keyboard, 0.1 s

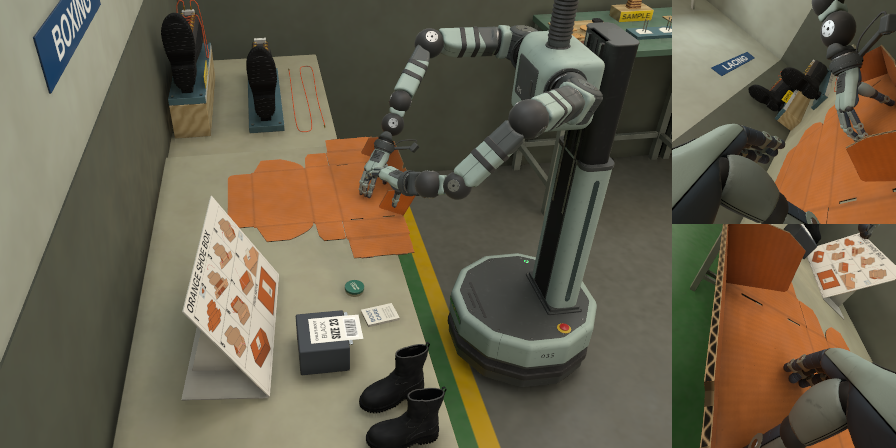R 110 1096 1710, -3 100 -3, -58 -4 -82, 81, tips 13 -8 104, 18 89 104, 3 85 106, -11 90 102. L 116 970 1503, -32 87 38, 55 50 -67, 81, tips 12 11 103, 18 -88 105, 3 -90 105, -11 -90 103. Base. Camera 1890, -1 58 81, 100 1 0

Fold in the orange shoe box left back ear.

R> x1 L> a3 r2 s3 i3 j3 x1
